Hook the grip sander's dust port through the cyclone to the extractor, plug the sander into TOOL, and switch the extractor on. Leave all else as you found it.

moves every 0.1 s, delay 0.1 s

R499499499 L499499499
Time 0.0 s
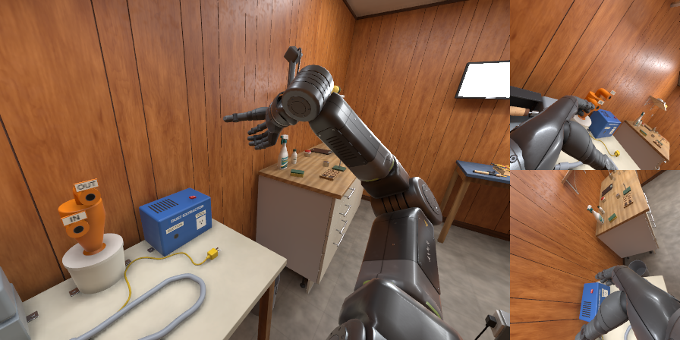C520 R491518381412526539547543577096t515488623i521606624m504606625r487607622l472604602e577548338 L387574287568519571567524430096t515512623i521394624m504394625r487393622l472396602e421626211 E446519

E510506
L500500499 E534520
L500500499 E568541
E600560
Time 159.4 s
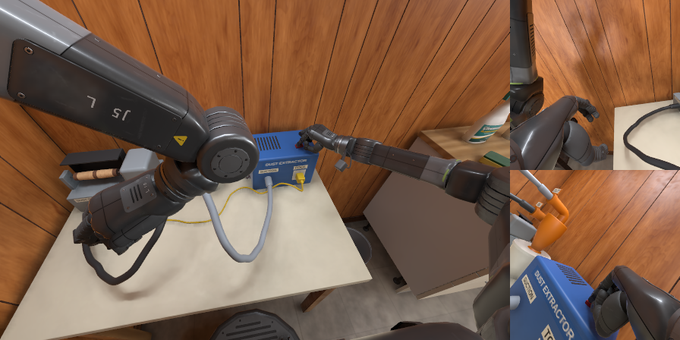C546 R540614393449574544444433548000t521544581i517548625m506543574r490540566l478539560e612567298 L448571290460591509579530554050t515486624i524421625m506420625r490460566l478461560e433489278 E491546

hold
hold
hold
hold
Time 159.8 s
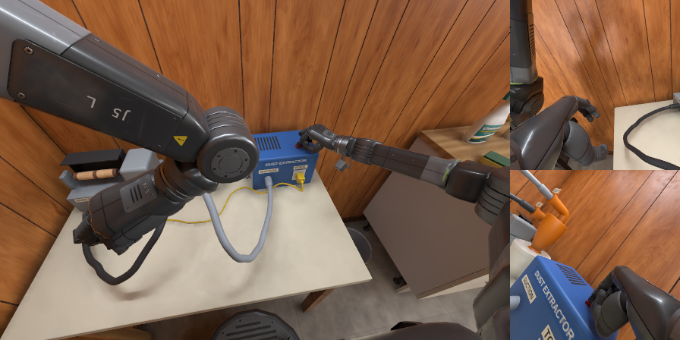C546 R540614393449574544444433548000t521544581i517548625m506543574r490540566l478539560e612567298 L448571290460591509579530554050t515486624i524421625m506420625r490460566l478461560e433489278 E491546

Ri500499499
hold
hold
hold
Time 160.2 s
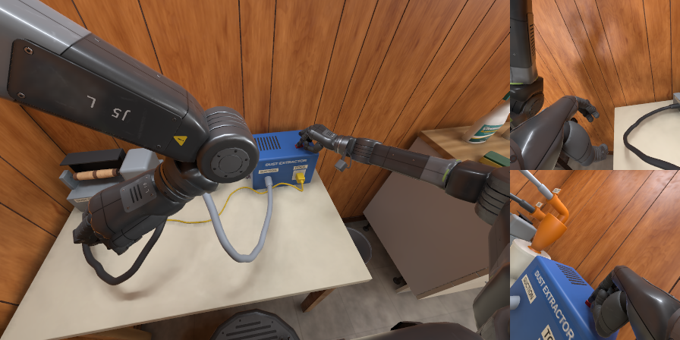C546 R540614393449574544444433548000t521544581i517548624m506543574r490540566l478539560e612567298 L448571290460591509579530554050t515486624i524421625m506420625r490460566l478461560e433489278 E491546

hold
hold
hold
hold
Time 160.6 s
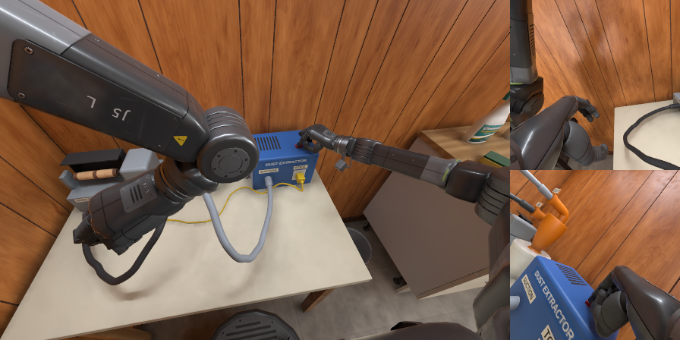C546 R540614393449574544444433548000t521544581i517548624m506543574r490540566l478539560e612567298 L448571290460591509579530554050t515486624i524421625m506420625r490460566l478461560e433489278 E491546

hold
Ri500500499
Ri500501500
R500499499
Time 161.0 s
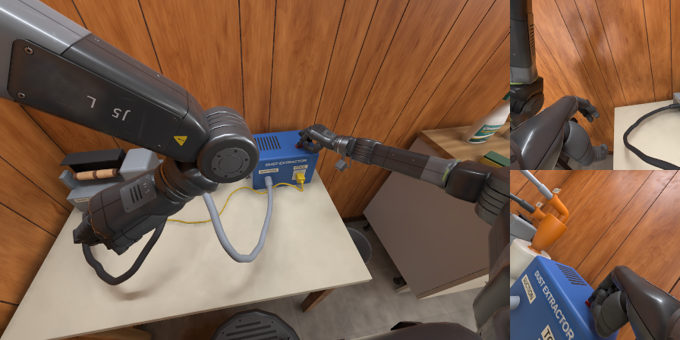C546 R540614393449574544444433548000t521544581i517548624m506543574r490540566l478539560e612567298 L448571290460591509579530554050t515486624i524421625m506420625r490460566l478461560e433489278 E491546

R500492496i500502500
R500482491500501500500
R501470485500502501500
R501463478501503501500i500501500
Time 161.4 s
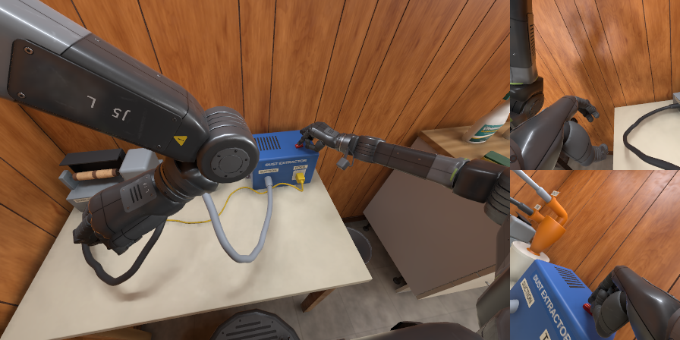C546 R541607390450574545445433550000t521544581i518547624m506543574r490540566l478539560e615564294 L448571290460591509579530554050t515486624i524421625m506420625r490460566l478461560e432489278 E491546

R501461470502505502500
R500463463502506502500
R501467459501506501500i500501500
R501470458501504501500
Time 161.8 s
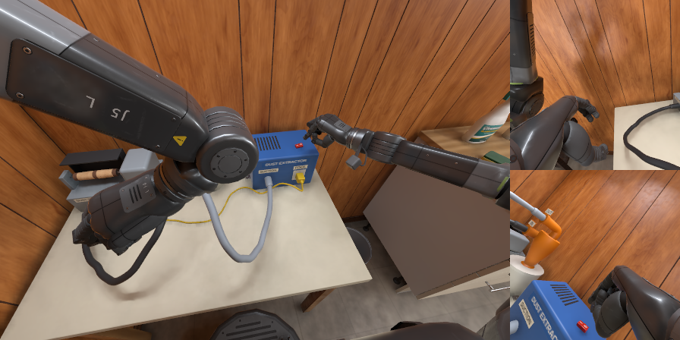C546 R542592377452572550450431552000t521544581i518546624m506543574r490540566l478539560e625560282 L448571290460591509579530554050t515486624i524421625m506420625r490460566l478461560e432489278 E491546

R501474460501503501500i500501500
R500478465500502501500i500501500
R499484474500501501500
R499489483i499500500
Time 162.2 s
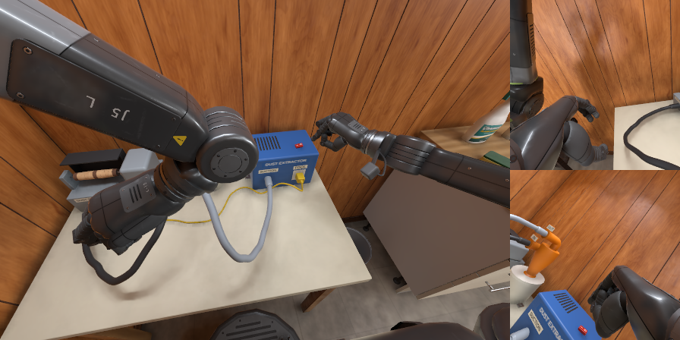C546 R542583363453571553453430554000t521544581i518545624m506543574r490540566l478539560e630558270 L448571290460591509579530554050t515486624i524421625m506420625r490460566l478461560e432489278 E491546

R499495491500500500500
Ri500502501
Ri500502501
Ri500502501
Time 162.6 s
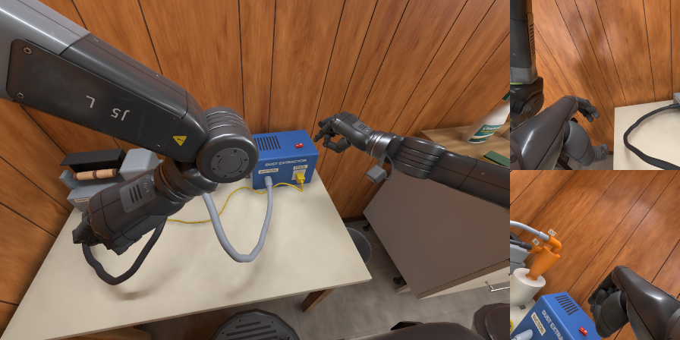C546 R542582360453571553453430554000t521544581i518547624m506543574r490540566l478539560e631557268 L448571290460591509579530554050t515486624i524421625m506420625r490460566l478461560e432489278 E491546

hold
hold
Ri499502500
Rt499500511i499512503m500500507r500500502
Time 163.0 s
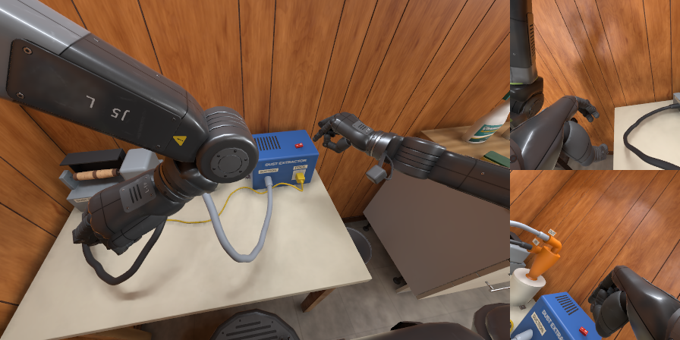C546 R542582360453571553453430554000t521544581i517548624m506543574r490540566l478539560e631557268 L448571290460591509579530554050t515486624i524421625m506420625r490460566l478461560e432489278 E491546

Rt497488533i499532505m499507526r499499518l501498508
Rt495461543i500547502m498531545r498515543l500504532
Rt495449531i503543497m498556542r497546553l496532547
Rt497455511i505529495m499551524r498560537l495562535
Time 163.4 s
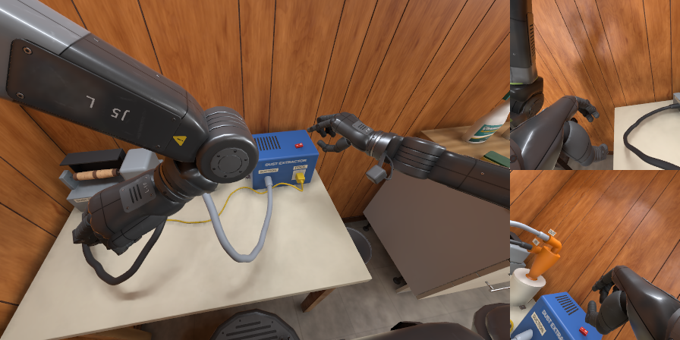C546 R542582360453571553453430554052t516513624i517591628m504570619r488553609l477542592e631557268 L448571290460591509579530554050t515486624i524421625m506420625r490460566l478461560e432489278 E491546

Rt499475499i503514496m500530507r499551514l496556513
Ri502508498m500515500r500526500l496533497
Rt500496499r500512498l499512495
Rl499507497
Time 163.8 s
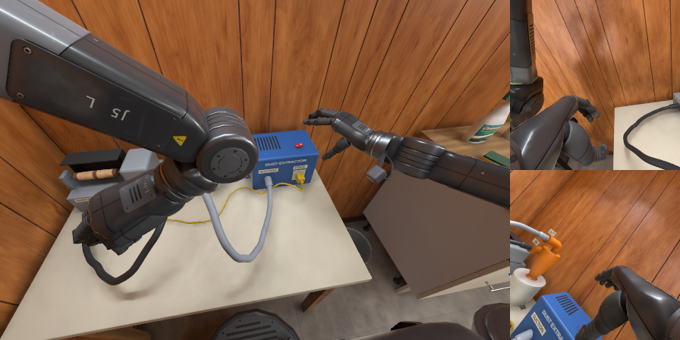C546 R542582360453571553453430554096t515488623i521605625m504604626r487604623l472600605e631557268 L448571290460591509579530554050t515486624i524421625m506420625r490460566l478461560e432489278 E491546

Rl499504498
hold
hold
Rl500501499
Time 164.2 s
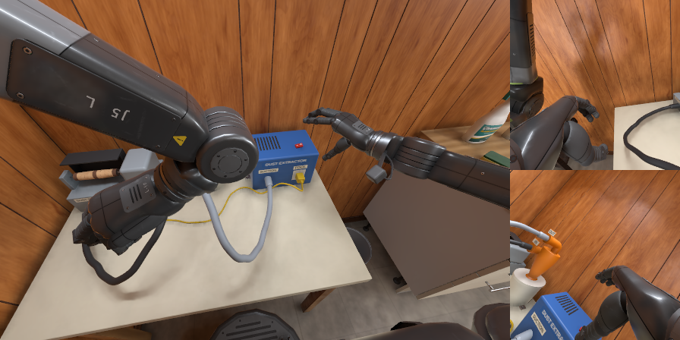C546 R542582360453571553453430554096t515488623i521606624m504606625r487606622l472604603e631557268 L448571290460591509579530554050t515486624i524421625m506420625r490460566l478461560e432489278 E491546

hold
hold
hold
hold
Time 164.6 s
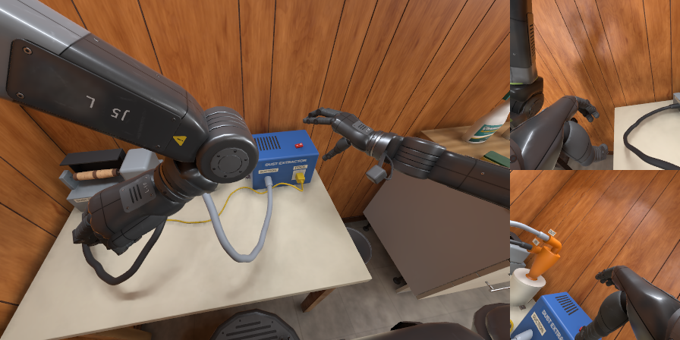C546 R542582360453571553453430554096t515488623i521606624m504606625r487606622l472601604e631557268 L448571290460591509579530554050t515486624i524421625m506420625r490460566l478461560e432489278 E491546

hold
hold
hold
hold
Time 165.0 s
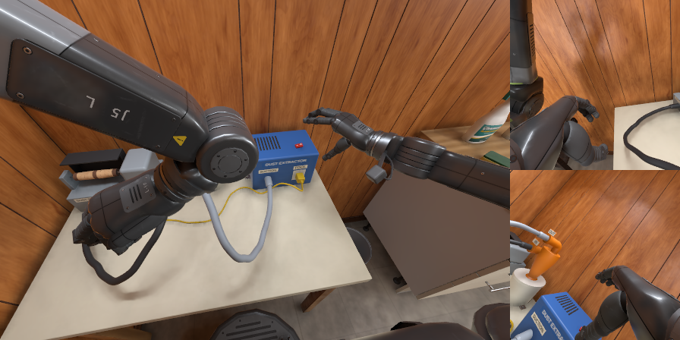C546 R542582360453571553453430554096t515488623i521606624m504606625r487606622l472601604e631557268 L448571290460591509579530554050t515486624i524421625m506420625r490460566l478461560e432489278 E491546

hold
hold
hold
hold
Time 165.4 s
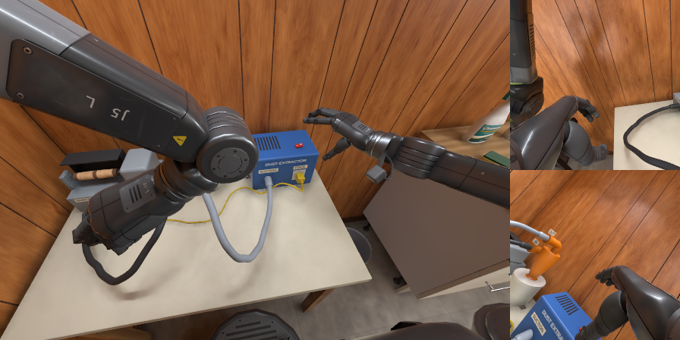C546 R542582360453571553453430554096t515488623i521606624m504606625r487606622l472601604e631557268 L448571290460591509579530554050t515486624i524421625m506420625r490460566l478461560e432489278 E491546

hold
hold
hold
hold
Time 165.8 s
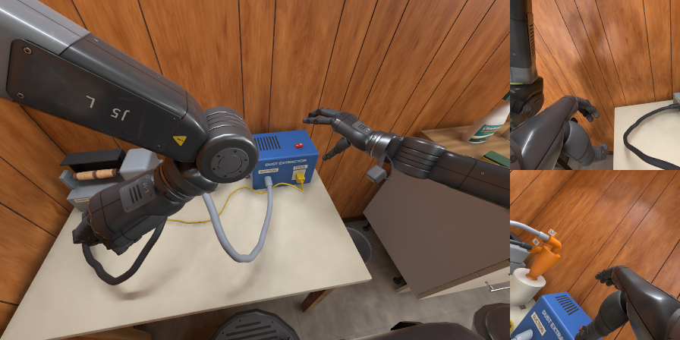C546 R542582360453571553453430554096t515488623i521606624m504606625r487606622l472601604e631557268 L448571290460591509579530554050t515486624i524421625m506420625r490460566l478461560e432489278 E491546

hold
hold
hold
hold
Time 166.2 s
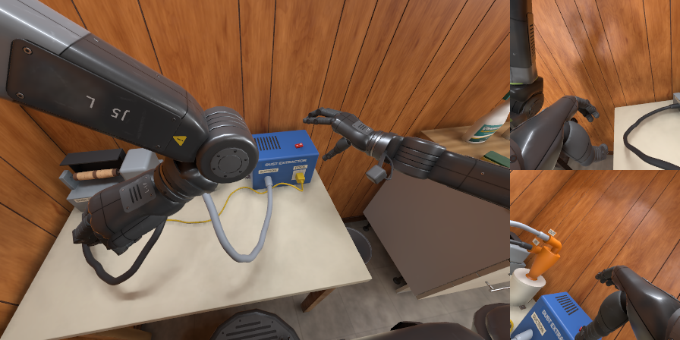C546 R542582360453571553453430554096t515488623i521606624m504606625r487606622l472601604e631557268 L448571290460591509579530554050t515486624i524421625m506420625r490460566l478461560e432489278 E491546

hold
hold
hold
hold
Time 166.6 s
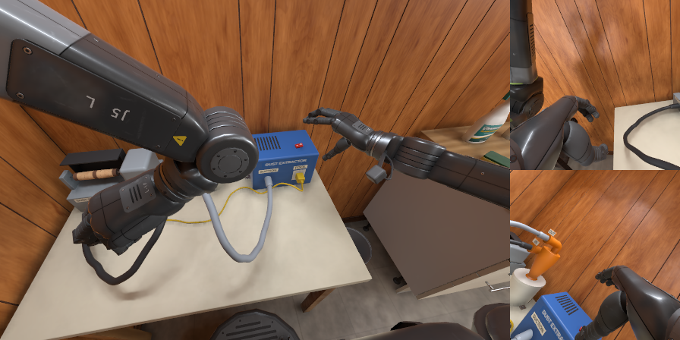C546 R542582360453571553453430554096t515488623i521606624m504606625r487606622l472602604e631557268 L448571290460591509579530554050t515486624i524421625m506420625r490460566l478461560e432489278 E491546

hold
hold
hold
hold
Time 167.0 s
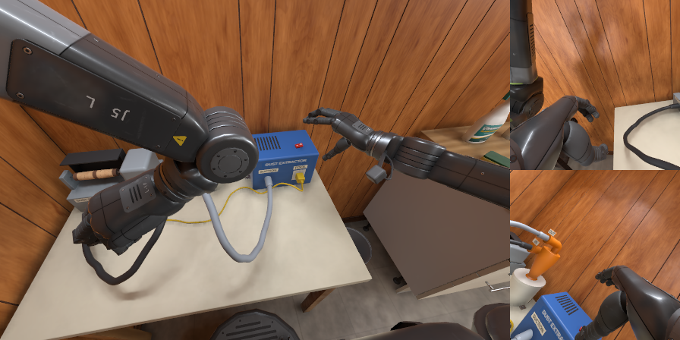C546 R542582360453571553453430554096t515488623i521606624m504606625r487606622l472602604e631557268 L448571290460591509579530554050t515486624i524421625m506420625r490460566l478461560e432489278 E491546

hold
hold
hold
hold
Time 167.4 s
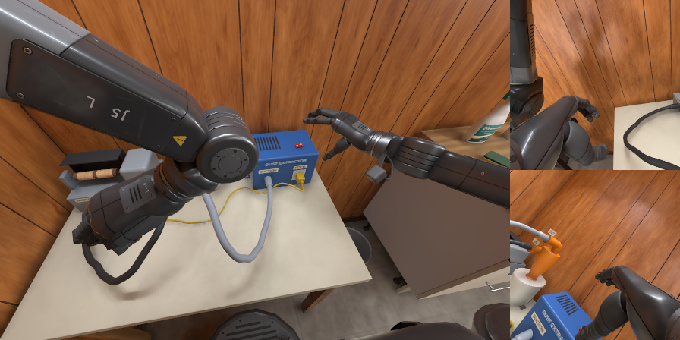C546 R542582360453571553453430554096t515488623i521606624m504606625r487606622l472602604e631557268 L448571290460591509579530554050t515486624i524421625m506420625r490460566l478461560e432489278 E491546

hold
hold
hold
hold
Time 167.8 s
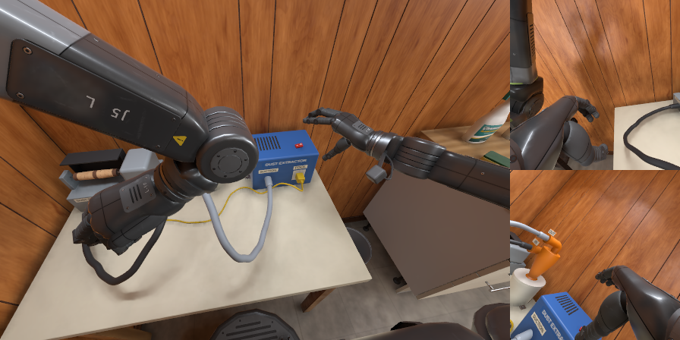C546 R542582360453571553453430554096t515488623i521606624m504606625r487606622l472602603e631557268 L448571290460591509579530554050t515486624i524421625m506420625r490460566l478461560e432489278 E491546

hold
hold
hold
hold
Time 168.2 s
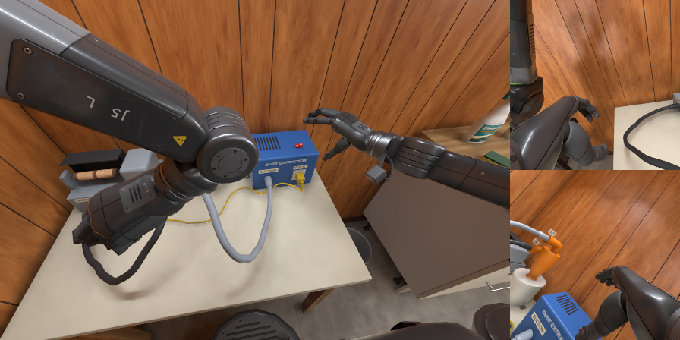C546 R542582360453571553453430554096t515488623i521606624m504606625r487606622l472602603e631557268 L448571290460591509579530554050t515486624i524421625m506420625r490460566l478461560e432489278 E491546

hold
hold
hold
hold
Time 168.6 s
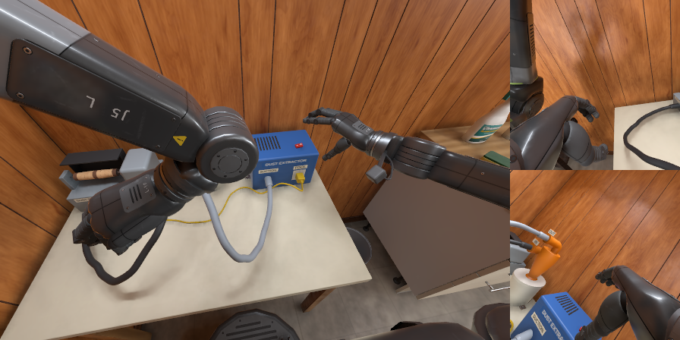C546 R542582360453571553453430554096t515488623i521606624m504606625r487606622l472603603e631557268 L448571290460591509579530554050t515486624i524421625m506420625r490460566l478461560e432489278 E491546

hold
hold
hold
hold
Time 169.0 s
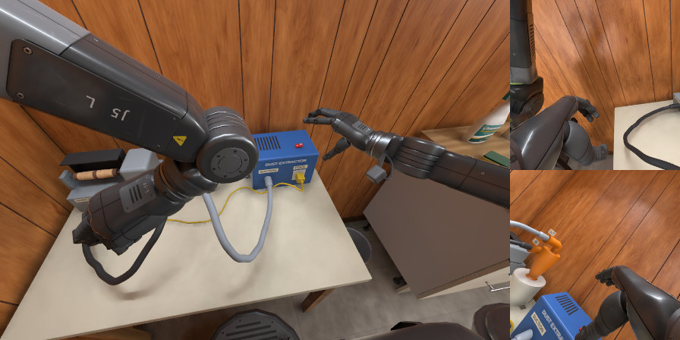C546 R542582360453571553453430554096t515488623i521606624m504606625r487606622l472603603e631557268 L448571290460591509579530554050t515486624i524421625m506420625r490460566l478461560e432489278 E491546

hold
hold
hold
hold
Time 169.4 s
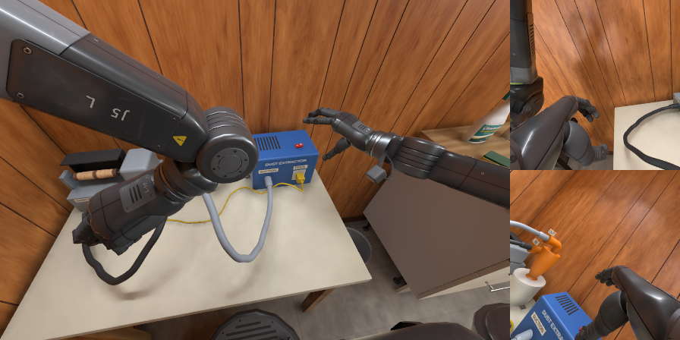C546 R542582360453571553453430554096t515488623i521606624m504606625r487606622l472603603e631557268 L448571290460591509579530554050t515486624i524421625m506420625r490460566l478461560e432489278 E491546

hold
hold
hold
hold
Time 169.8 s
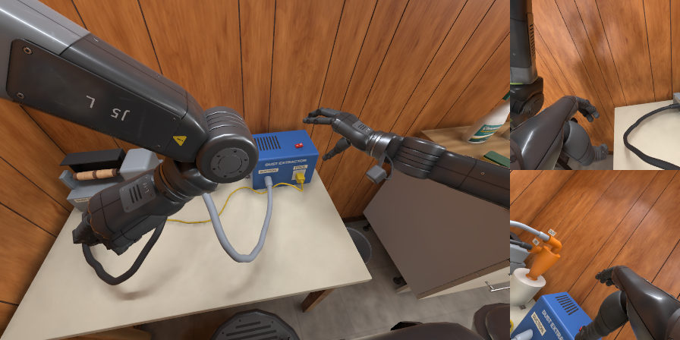C546 R542582360453571553453430554096t515488623i521606624m504606625r487606622l472603603e631557268 L448571290460591509579530554050t515486624i524421625m506420625r490460566l478461560e432489278 E491546

hold
hold
hold
hold
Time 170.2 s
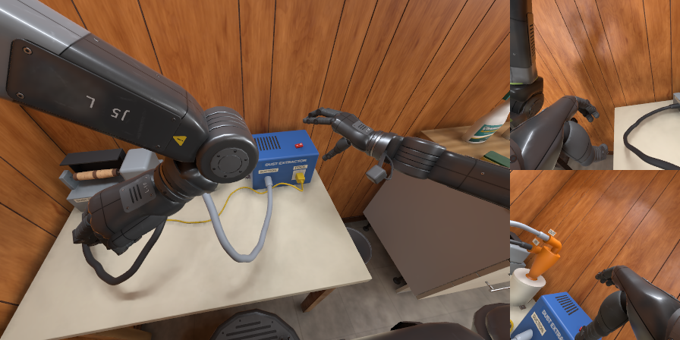C546 R542582360453571553453430554096t515488623i521606624m504606625r487606622l472603603e631557268 L448571290460591509579530554050t515486624i524421625m506420625r490460566l478461560e432489278 E491546

hold
hold
hold
hold
